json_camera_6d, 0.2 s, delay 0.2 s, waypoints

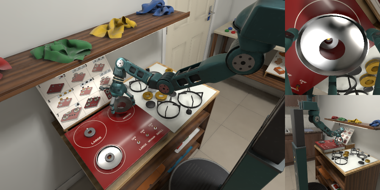R -128 50 1011, 6 74 67, 54 -59 60, 131, tips 0 -74 153, 63 37 153, -64 37 153. Base. Camera 834, -6 -74 -67
{"arm": {"position": [-0.128, 0.050, 1.011], "rotation": [-0.839, -0.325, 0.437, 0.541, -0.591, 0.598], "gripper": 0.131, "thumb": [0.000, -0.074, 0.153], "index": [0.063, 0.037, 0.153], "middle": [-0.064, 0.037, 0.153]}, "base": [0.000, 0.000, 0.000]}

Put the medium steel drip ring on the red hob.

{"arm": {"position": [-0.133, 0.070, 1.017], "rotation": [-0.841, -0.327, 0.430, 0.537, -0.590, 0.602], "gripper": 0.116, "thumb": [0.000, -0.064, 0.155], "index": [0.051, 0.025, 0.155], "middle": [-0.052, 0.025, 0.155]}, "base": [0.000, 0.000, 0.001]}
